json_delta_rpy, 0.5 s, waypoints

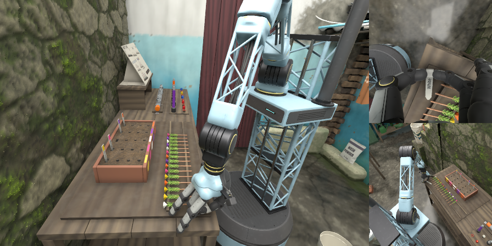R 579 385 22, 0 0 -100, 100 6 0, 11, tips 0 -19 158, 30 109 169, 0 15 160, -30 114 166. Camera 812 753 553, -31 -84 -44, -94 33 4

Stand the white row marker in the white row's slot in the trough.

{"arm": {"position": {"x": 8.0, "y": -28.2, "z": 63.3}, "rotation": {"roll": 11.8, "pitch": -13.2, "yaw": -10.5}, "grip": 0.04, "thumb": {"thumb_x": 0.0, "thumb_y": 1.8, "thumb_z": -1.1}, "index": {"index_x": 0.0, "index_y": 5.0, "index_z": -3.0}, "middle": {"middle_x": 0.0, "middle_y": -2.0, "middle_z": -0.9}, "ring": {"ring_x": 0.0, "ring_y": 1.2, "ring_z": -0.5}}}
